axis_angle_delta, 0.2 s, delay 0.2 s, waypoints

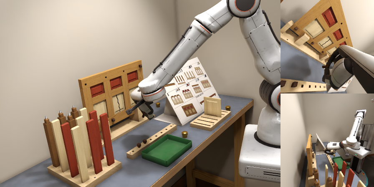R 606 -19 130, 3 -48 -87, 76 -56 34, 0, tips 24 52 154, 26 81 156, 9 64 89, -14 61 79, -31 59 72. Base. Camera 99 1050 610, 42 -85 -30, -91 -41 -11

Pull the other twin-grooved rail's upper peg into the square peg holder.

position: -2.9 2.9 -5.8; rotation: -0.37 0.72 0.58 25.4; thumb: 0.1 0.7 -0.3; index: 0.1 -0.6 -0.4; middle: 0.0 -0.1 0.1; ring: 0.0 0.0 0.0; little: 0.1 0.0 0.0
base: 0.0 0.1 0.0
